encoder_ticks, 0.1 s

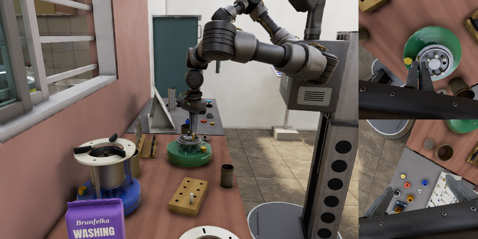R joints 140 11 -131 104 -50 41 -142, 500 -133 352, 0 0 -100, 62 78 0, 110. L joints 107 32 -115 108 -71 9 33, 506 245 168, -1 0 -100, 75 -66 -1, 5. Torso joints 661. Base. Camera 299 1251 542, 24 -92 -31, -97 -26 0
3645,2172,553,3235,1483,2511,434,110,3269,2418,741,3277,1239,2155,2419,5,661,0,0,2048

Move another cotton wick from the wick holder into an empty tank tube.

3644,2172,554,3235,1483,2510,435,110,3256,2375,753,3268,1241,2152,2472,0,662,0,0,2048
